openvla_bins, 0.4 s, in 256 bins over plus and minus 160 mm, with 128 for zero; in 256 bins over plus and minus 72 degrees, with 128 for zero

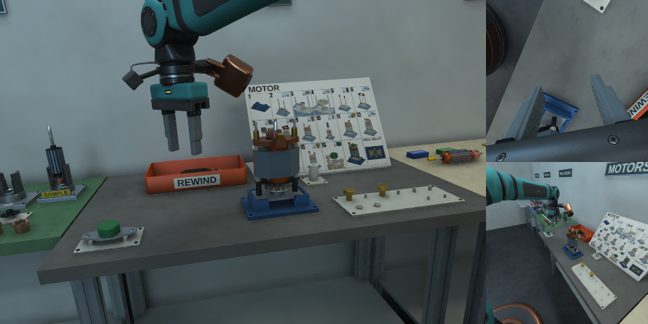R -114 -30 624, 6 96 28, -79 -13 60, 55. Base. Camera 313, -6 -96 -28

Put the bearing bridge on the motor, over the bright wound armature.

81 166 126 129 155 135 127 128 128 128
